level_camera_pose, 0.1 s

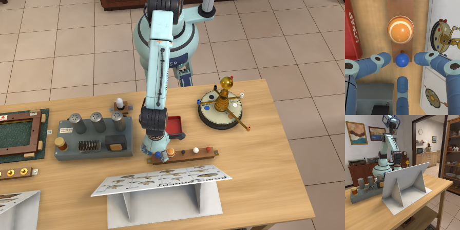R -58 1048 478, -1 100 0, -42 0 -91, 39, tips 0 -27 147, 24 14 146, -24 14 147. Base. Camera 1128, 0 85 52, 100 0 0
R485762370499600500458500409039t500500500i500500500m500500500 B500500500

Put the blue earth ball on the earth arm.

R485765370499600500458500409030t500505499i495497498m506497498
